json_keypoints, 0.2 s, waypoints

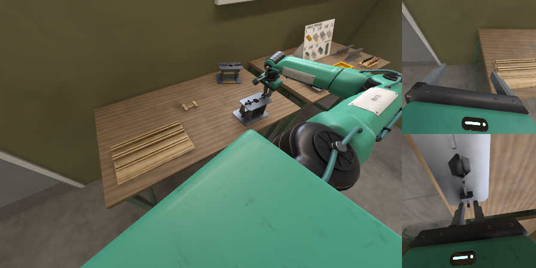R 356 -787 126, -5 -30 -95, 98 -20 1, 22. L 555 355 299, 73 -28 -63, -40 -92 -5, 110. Base. Head -41 54. Camera 109 -49 631, 45 -38 -81, -65 -76 0
{"right": {"points": [362.1, -751.1, 239.8, 335.1, -783.1, 125.3, 376.3, -791.6, 125.7]}, "left": {"points": [468.4, 388.1, 375.0, 529.7, 295.4, 295.8, 581.2, 414.5, 302.9]}, "base": [0.0, 0.0, 0.000], "head": [-0.709, 0.938]}

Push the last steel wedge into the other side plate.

{"right": {"points": [361.9, -751.6, 247.9, 335.4, -783.3, 133.3, 376.6, -791.8, 133.9]}, "left": {"points": [468.4, 388.9, 374.8, 529.7, 296.1, 295.6, 581.2, 415.3, 302.6]}, "base": [0.0, 0.1, 0.000], "head": [-0.704, 0.938]}
